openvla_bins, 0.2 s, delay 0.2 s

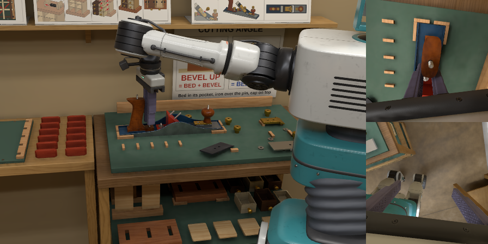R 667 -97 1173, -4 91 42, 96 15 -23, 128. L -111 -8 1472, -4 90 42, -45 -40 80, 17. Base. Camera 682, 4 -91 -42

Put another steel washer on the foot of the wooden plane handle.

128 128 128 128 128 128 255 128 131 129 128 128 128 0 128 128 128
